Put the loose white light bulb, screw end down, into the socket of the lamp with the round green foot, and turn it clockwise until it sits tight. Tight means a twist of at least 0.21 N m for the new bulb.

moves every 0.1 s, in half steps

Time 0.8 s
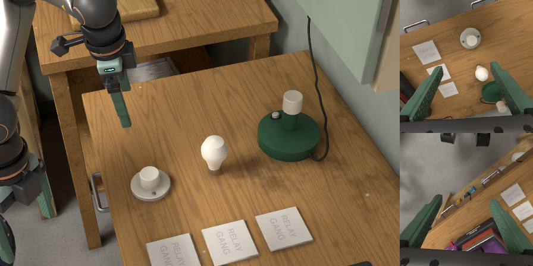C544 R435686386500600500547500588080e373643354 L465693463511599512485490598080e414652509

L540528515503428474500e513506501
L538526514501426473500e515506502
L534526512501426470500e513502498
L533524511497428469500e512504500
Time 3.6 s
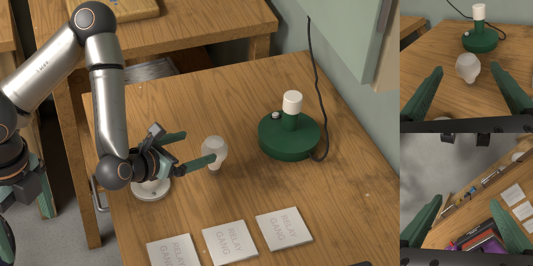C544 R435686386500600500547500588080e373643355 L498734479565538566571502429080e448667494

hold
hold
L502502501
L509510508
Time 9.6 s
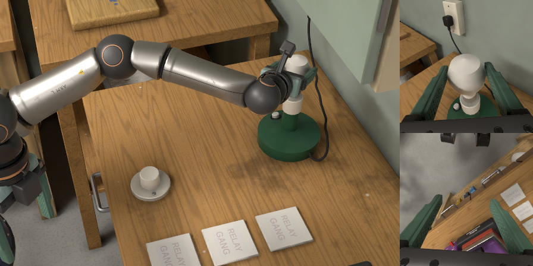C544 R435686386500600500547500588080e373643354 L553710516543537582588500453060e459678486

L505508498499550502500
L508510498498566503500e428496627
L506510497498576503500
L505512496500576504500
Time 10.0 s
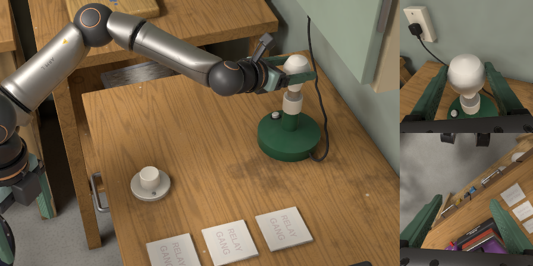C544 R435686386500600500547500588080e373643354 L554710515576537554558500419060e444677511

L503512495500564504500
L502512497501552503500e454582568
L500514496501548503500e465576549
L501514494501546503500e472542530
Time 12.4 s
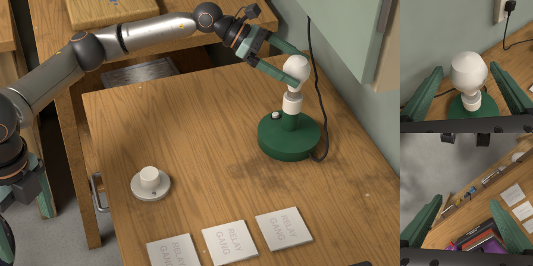C544 R435686386500600500547500588080e373643354 L555711511587539471469500405079e434707529

L503498502501454503500
L501496503501452503500
L501498510498446503500e538556478
L501500514498442503500e554560461
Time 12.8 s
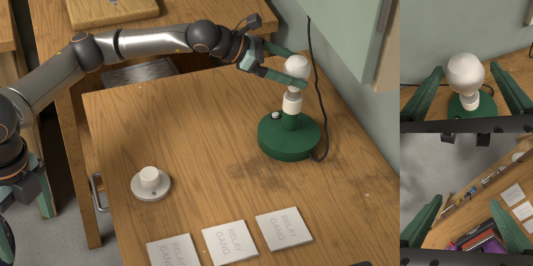C544 R435686386500600500547500588080e373643354 L555711512591542504505500400079e436710527

L500496512498442503500e563552446
L498496508498446503500
L498500508498452503500
L498502508500456504500
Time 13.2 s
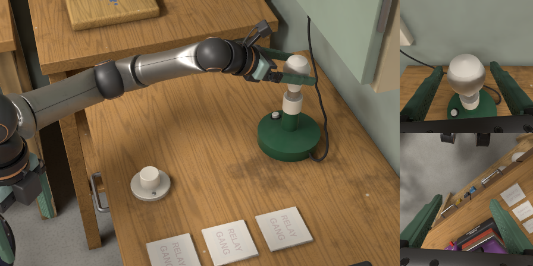C544 R435686386500600500547500588080e373643354 L555711514581545538543499410079e449719515

L497502505500458504500e542488450
L496502503498458503500
L493500508499456502500
L494502506499454502500
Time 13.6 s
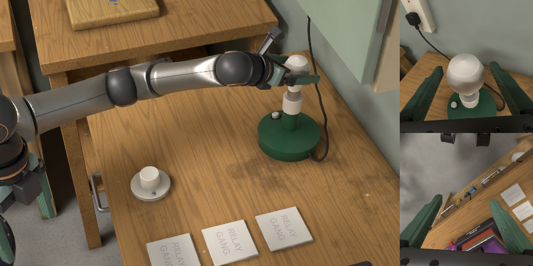C544 R435686386500600500547500588080e373643354 L554711515563548560569500428079e457713505

L494502506497454501500
L495500504497458501500
L495500504499464502500
L497500501500478500500
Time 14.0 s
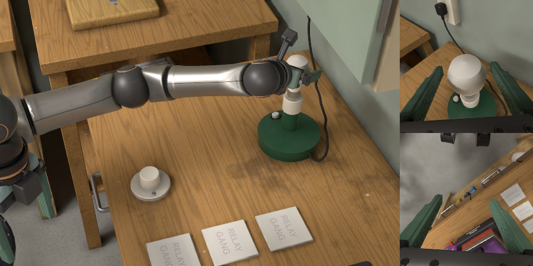C544 R435686386500600500547500588080e373643354 L553711516541550577588500453079e464703491

L498500499500492500500
L499500502
hold
L500500500500500500500
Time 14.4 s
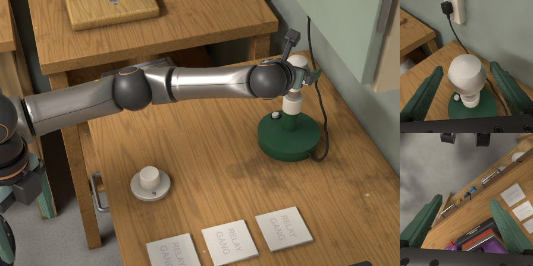C544 R435686386500600500547500588080e373643354 L553711516538550578590500456079e465702489

L501500498
L501500498500500500496
hold
L500500500500500500496
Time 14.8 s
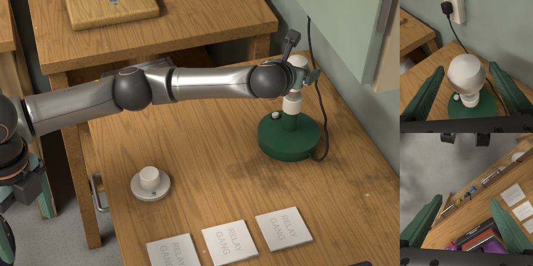C544 R435686386500600500547500588080e373643354 L553711515538550578590500457072e465702488

hold
L500500500500500500496
hold
L500500500500500500496
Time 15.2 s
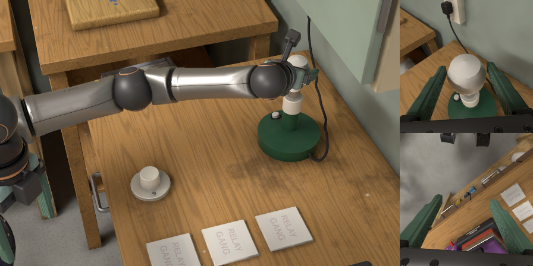C544 R435686386500600500547500588080e373643354 L553711515538550578590500457064e465702488

hold
L500500500500500500496
hold
L500500500500500500496
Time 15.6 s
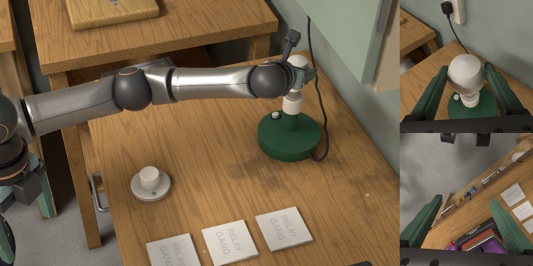C544 R435686386500600500547500588080e373643354 L553711516538550578590500457060e465702488

hold
L500500500500500500496e499494502
L503500499500510500505e490496526
L505504498500524500500e477506558
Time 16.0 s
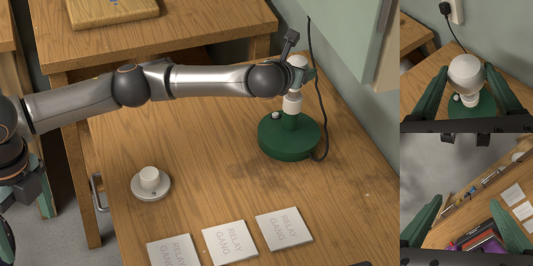C544 R435686386500600500547500588080e373643354 L553711515541550576588500452059e464702490

L508506498500546500500
L510508494499564502500
L508510493499576502500
L509510492499580502500
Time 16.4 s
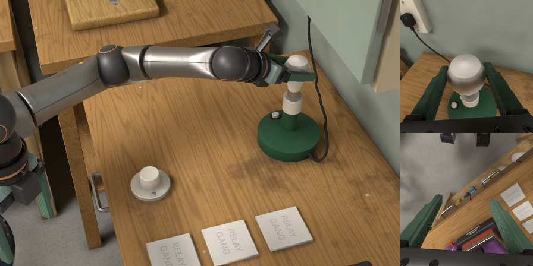C544 R435686386500600500547500588080e373643354 L554711514573549548555500416059e452705512

L508510491500582504500
L504512489500580504500
L504510489501576503500
L501510489501568503500
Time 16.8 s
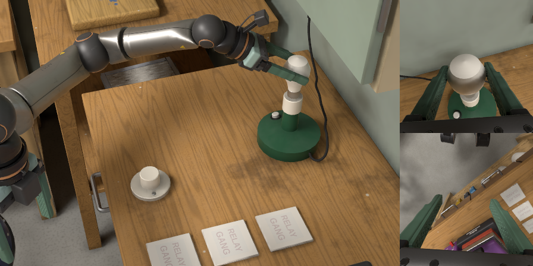C544 R435686386500600500547500588080e373643354 L555711512587549500500500400059e438707525

L500510491501564503500
L499510493501564503500
L498510495501560503500
L497510496501544503500
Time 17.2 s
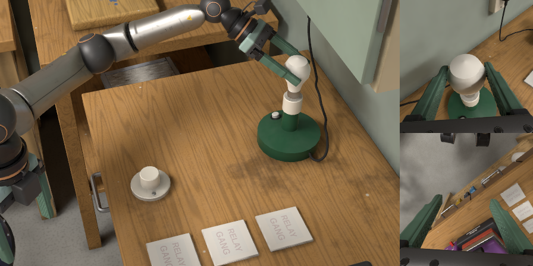C544 R435686386500600500547500588080e373643354 L555711510578549462456500410059e440706524

L499508497502530501500
L500506500501516503500
L500504500501506503520
hold
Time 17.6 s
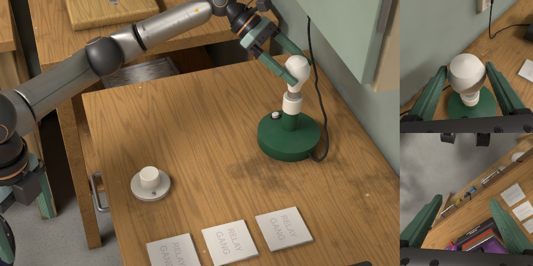C544 R435686386500600500547500588080e373643354 L554711510574550454447500415068e445705520

hold
hold
L501498503500494500500
L503500504500478500500
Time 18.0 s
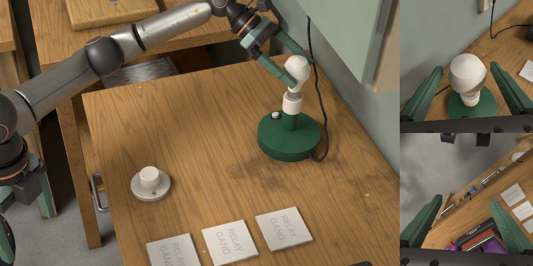C544 R435686386500600500547500588080e373643354 L555711510575550457451500413079e445705520

L502500505500462500500
L502500505501448498500
L502500505501440498500
L502498505498436499500
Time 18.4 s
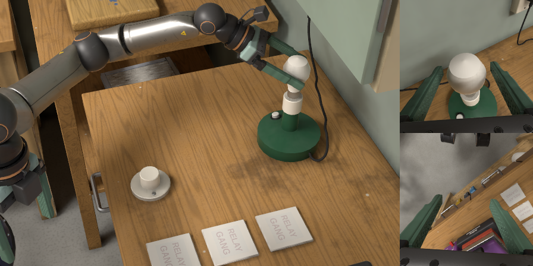C544 R435686386500600500547500588080e373643354 L555711511586550490489501401079e437707526

L501498510498430499500
L500500512500426500500
L499500513500418500500e560494447
L497498514499410497500e575488423
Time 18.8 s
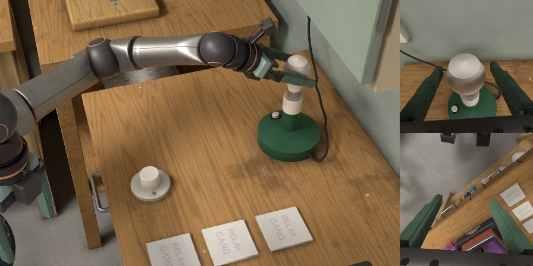C544 R435686386500600500547500588080e373643354 L555712514577551538544500410079e445706520

L493496512499410497500e584486400
L491498508501416498500e577478387
L490500506500430500500e563466389
L491498504500448500500e541464406
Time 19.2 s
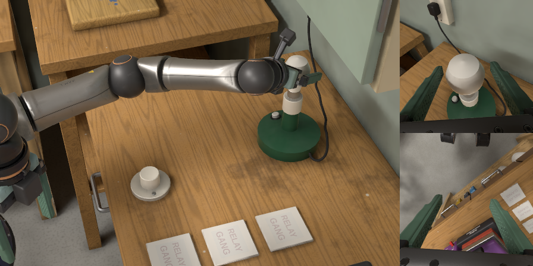C544 R435686386500600500547500588080e373643355 L553712515545551574586500448079e461701498

L493498505500468500500e522476437
hold
L499500502500496500500
hold
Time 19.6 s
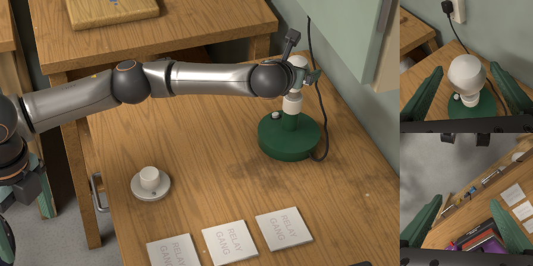C544 R435686386500600500547500588080e373643354 L553711516537550578590500457079e464698489

L501500498
hold
hold
L500500500500502500496
hold
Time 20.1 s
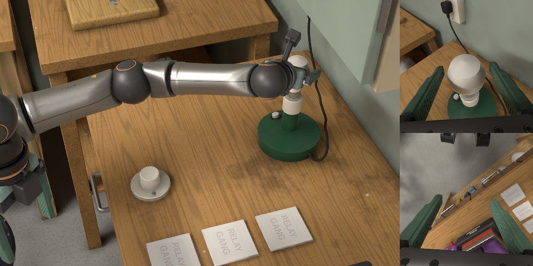C544 R435686386500600500547500588080e373643354 L553711515538550578590500457075e464698489

L500502500500500500496
hold
L500500500500500500496
hold
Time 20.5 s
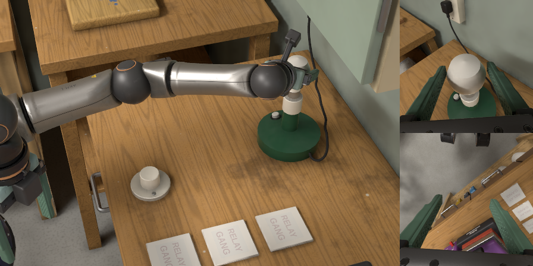C544 R435686386500600500547500588080e373643354 L553711515537550578590500457068e464698489

L500500500500500500496
hold
L500500500500500500496
hold
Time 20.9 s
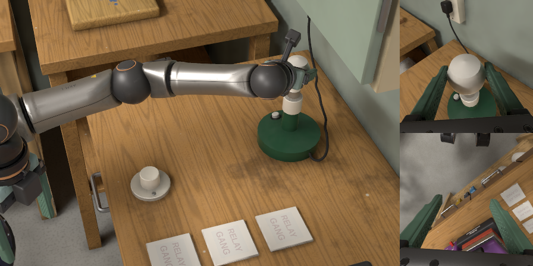C544 R435686386500600500547500588080e373643354 L553711515537550578590500457060e464698489

L500500500500500500496
hold
L500500500500500500496
hold
L503500499500508500496
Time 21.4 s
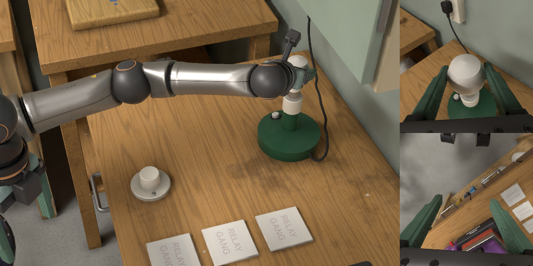C544 R435686386500600500547500588080e373643354 L553711515538550578590500456058e464698489

L504502497500522500500e480500551
L506504497500540500505
L509508496500560500500
L508508493499574502500
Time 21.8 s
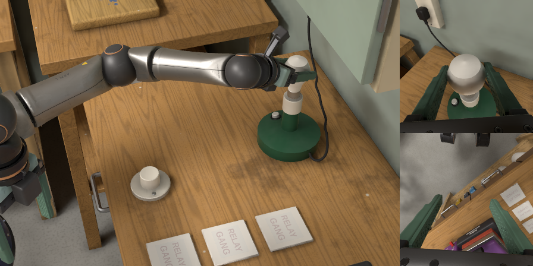C544 R435686386500600500547500588080e373643354 L554711515563550560569500428058e456700505

L508510491500580504500
L506510490500582504500
L504510489501582503500
L502510488501578503500
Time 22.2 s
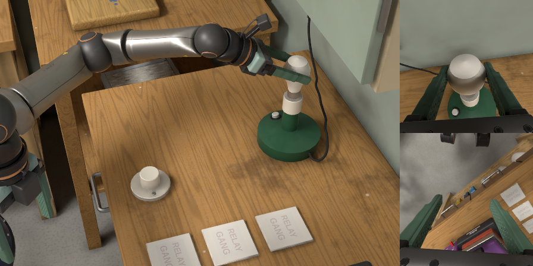C544 R435686386500600500547500588080e373643354 L555711512586550513515500401058e441705523

L501510489501570503500
L500510491501562503500
L499510493501552503500
L498510495501540503500
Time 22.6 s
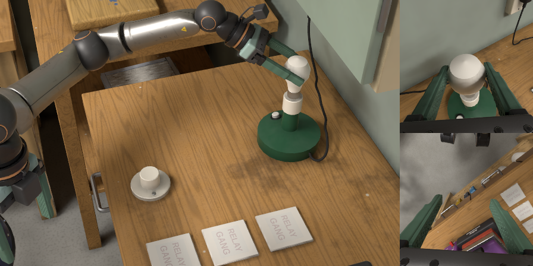C544 R435686386500600500547500588080e373643354 L555711511584550477474500403058e437706526

L499510497502530501500
L499508497502520501500
hold
hold
L500508500503504502522
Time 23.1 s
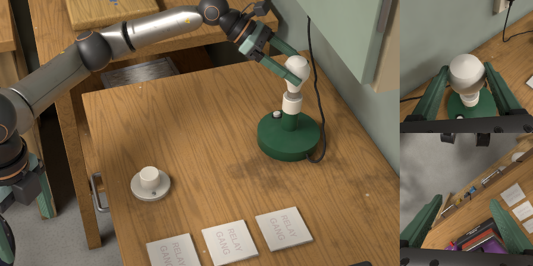C544 R435686386500600500547500588080e373643354 L555711510581549469465499406058e439705525

hold
hold
hold
hold
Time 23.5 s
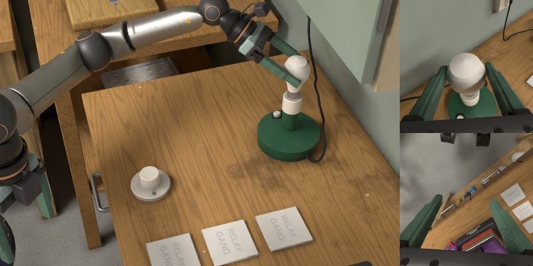C544 R435686386500600500547500588080e373643354 L555712510581550469464500407067e439705525

hold
L500500500500502500500
hold
L500500500
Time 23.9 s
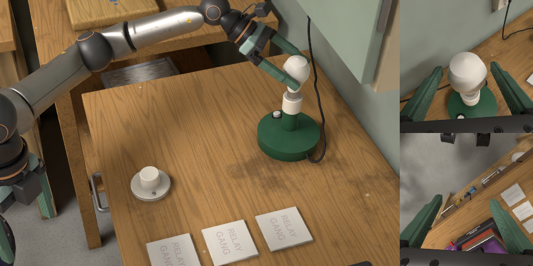C544 R435686386500600500547500588080e373643354 L555712510580550468463500407080e439705525

L492494502
L480486507
L461476512
L441470515
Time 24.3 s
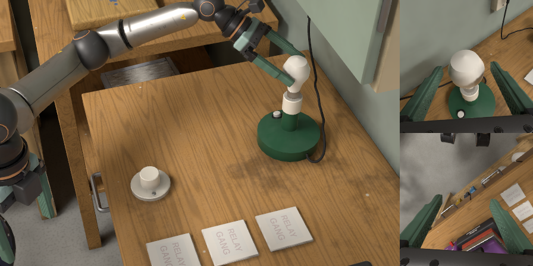C544 R435686386500600500547500588080e373643354 L550709512580550468463500407080e436706527

L421464513
L410464509
L405472502
L408478496e436524524
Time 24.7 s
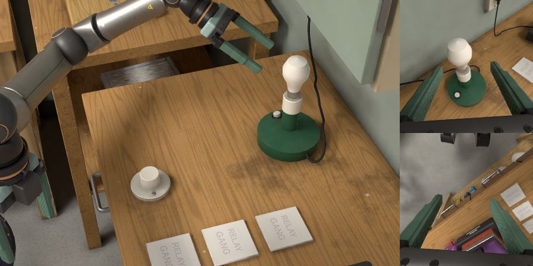C544 R435686386500600500547500588080e373643354 L532702514581550469463501407080e422709534

L428486494e453526515
L452494491
L476498493
hold
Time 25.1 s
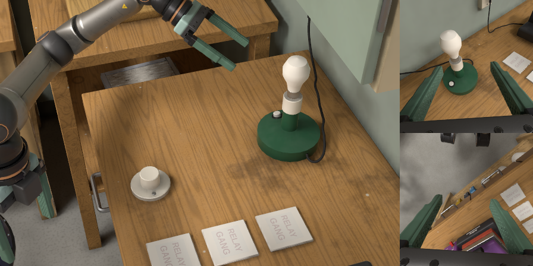C544 R435686386500600500547500588080e373643354 L520700512580550469463501407080e415713537

hold
hold
hold
hold
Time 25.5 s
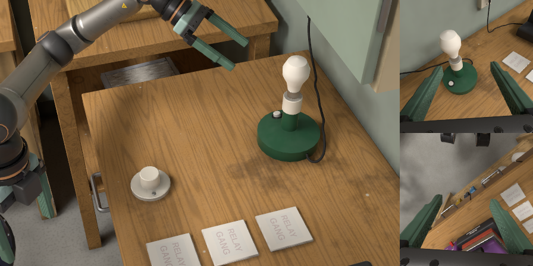C544 R435686386500600500547500588080e373643354 L520700512580551468463500407080e415713537

hold
hold
hold
hold
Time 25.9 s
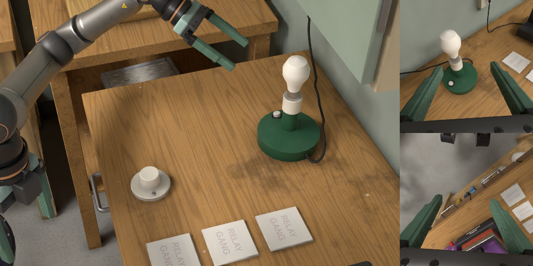C544 R435686386500600500547500588080e373643354 L520700512580551468463500407080e415713537

hold
hold
hold
hold
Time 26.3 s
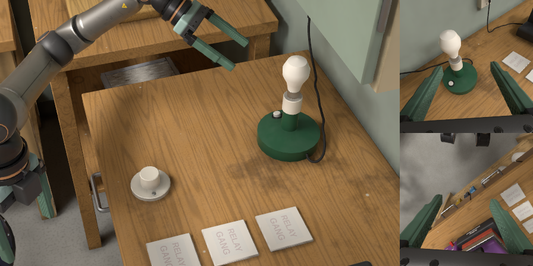C544 R435686386500600500547500588080e373643354 L520700512580551468463500407080e415713537

done
